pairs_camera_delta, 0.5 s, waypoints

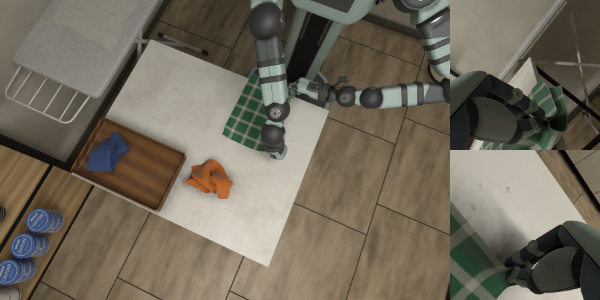R 150 -5 1073, -40 5 91, 82 47 33, 0, tips 13 32 105, 22 40 105, 7 42 106, -8 36 47. L 250 -221 1127, -41 5 91, 81 47 34, 0, tips 11 -33 105, 22 -39 104, 4 -42 106, -8 -36 47. Base. Camera 1065, -1 -27 -96

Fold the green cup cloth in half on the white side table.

R: position x=+10 y=+9 z=+13 rotation rx=+0.1 ry=-0.5 rz=+0.1 thumb thumb_x=+3 thumb_y=+25 thumb_z=-11 index index_x=-6 index_y=-10 index_z=-5 middle middle_x=-3 middle_y=-12 middle_z=-7 ring ring_x=+0 ring_y=+0 ring_z=+0 | L: position x=+11 y=+9 z=+14 rotation rx=+0.0 ry=+0.2 rz=+0.0 thumb thumb_x=+4 thumb_y=-24 thumb_z=-11 index index_x=-5 index_y=+8 index_z=-4 middle middle_x=-1 middle_y=+12 middle_z=-7 ring ring_x=+0 ring_y=+0 ring_z=+0 | base forward=+0 left=+0 turn_left=+0.0
